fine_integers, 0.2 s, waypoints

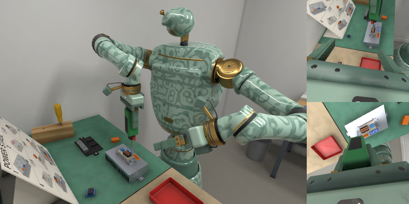R 444 30 243, 0 0 -100, -33 -95 0, 42. L 483 236 265, 20 -82 -54, -94 -1 -33, 110. Base. Camera 853 474 572, -71 -59 -38, -65 76 4
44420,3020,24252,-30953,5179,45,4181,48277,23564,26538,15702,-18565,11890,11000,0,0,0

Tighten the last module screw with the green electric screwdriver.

44449,3009,23593,-30929,5160,20,3154,48244,23523,26545,15700,-18567,11894,11000,0,-5,3
